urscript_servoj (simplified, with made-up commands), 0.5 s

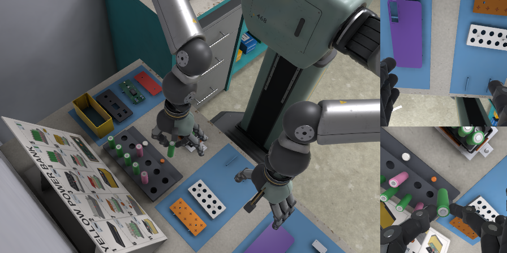R joints 117 6 -114 91 -68 22 41, 538 13 135, 7 0 -100, -70 71 -5, 13, tips 0 -17 144, 23 86 142, 0 14 146, -23 79 145. L joints 133 45 -130 114 -72 23 -119, 490 278 156, 0 0 -100, -1 -100 0, 123, tips 0 71 145, 23 -69 147, 0 -69 147, -23 -69 147. Torso joints 706. Base. Camera 853 336 968, -40 -34 -85, -72 69 6
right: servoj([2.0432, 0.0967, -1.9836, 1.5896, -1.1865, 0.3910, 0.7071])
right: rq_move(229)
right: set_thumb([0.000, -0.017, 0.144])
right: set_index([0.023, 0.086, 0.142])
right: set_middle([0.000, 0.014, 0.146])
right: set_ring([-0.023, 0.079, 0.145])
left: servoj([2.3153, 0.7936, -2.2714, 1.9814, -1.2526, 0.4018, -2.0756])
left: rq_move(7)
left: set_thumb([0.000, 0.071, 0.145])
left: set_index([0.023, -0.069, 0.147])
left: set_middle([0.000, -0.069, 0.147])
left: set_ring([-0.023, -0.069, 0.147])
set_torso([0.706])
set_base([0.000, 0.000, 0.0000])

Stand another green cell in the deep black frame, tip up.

right: servoj([2.1243, 0.2170, -1.8277, 2.1214, -1.2286, 0.2297, 1.1171])
right: rq_move(255)
right: set_thumb([0.000, -0.006, 0.141])
right: set_index([0.023, 0.081, 0.144])
right: set_middle([0.000, -0.002, 0.140])
right: set_ring([-0.023, 0.078, 0.145])
left: servoj([2.3135, 0.7937, -2.2728, 1.9790, -1.2515, 0.4005, -2.0776])
left: rq_move(8)
